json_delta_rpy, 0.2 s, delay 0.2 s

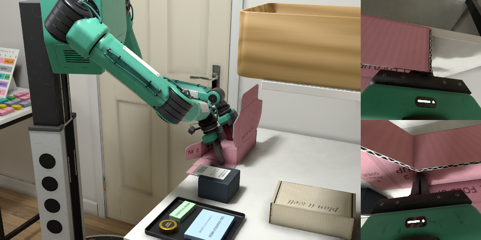R 529 74 18, 40 -12 -91, 30 95 1, 3. L 596 296 24, 53 -18 -83, 35 94 2, 10. Base. Camera 545 -1506 749, -11 93 -34, 99 12 1

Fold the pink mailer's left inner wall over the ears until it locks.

{"right": {"position": {"x": -0.8, "y": 3.7, "z": 10.0}, "rotation": {"roll": 0.1, "pitch": -0.2, "yaw": -0.2}, "grip": 0.01}, "left": {"position": {"x": -6.0, "y": 1.7, "z": 11.7}, "rotation": {"roll": -0.1, "pitch": 1.0, "yaw": -0.4}, "grip": 0.00}}
